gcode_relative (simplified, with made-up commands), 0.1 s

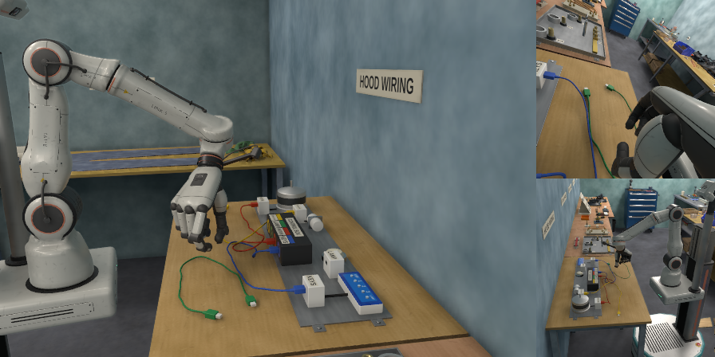R 421 -168 62, 10 -8 -99, -64 -76 0, 16, tips 24 41 155, 24 93 156, 9 62 106, -14 57 94, -30 55 84. Base. Camera 251 -1172 483, 29 93 -24, 95 -30 -2

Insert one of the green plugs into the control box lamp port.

G91 G1 X3.9 Y-12.7 Z-0.4 A0.2 B0.5 C-3.6 S15.6
